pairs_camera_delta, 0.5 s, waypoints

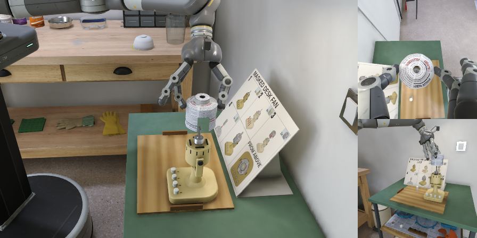R 62 -49 925, -1 100 -2, -100 -1 -4, 82, tips 0 -56 176, 30 109 169, 0 50 178, -30 109 169. Camera 797, 3 -84 -55

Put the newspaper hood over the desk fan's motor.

position x=-2 y=+68 z=+44 rotation rx=+0.0 ry=-0.1 rz=-0.1 grip=-15 thumb thumb_x=+0 thumb_y=+3 thumb_z=+0 index index_x=+0 index_y=+0 index_z=+0 middle middle_x=+0 middle_y=-5 middle_z=+0 ring ring_x=+0 ring_y=+0 ring_z=+0
